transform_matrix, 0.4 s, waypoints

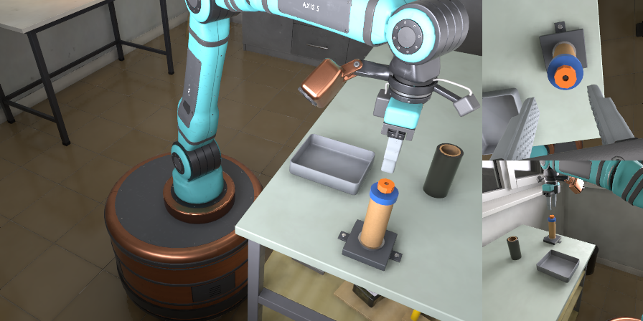R 659 -364 233, 0 0 -100, -6 -100 0, 50. Camera 642 -1002 686, -30 72 -62, 93 38 -1
matrix: 0.998 -0.057 -0.003 0.659 -0.057 -0.998 0.000 -0.364 -0.003 0.000 -1.000 0.233; gripper: 0.050

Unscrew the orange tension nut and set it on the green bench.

matrix: 0.945 -0.327 0.001 0.670 -0.327 -0.945 0.003 -0.371 -0.001 -0.003 -1.000 0.193
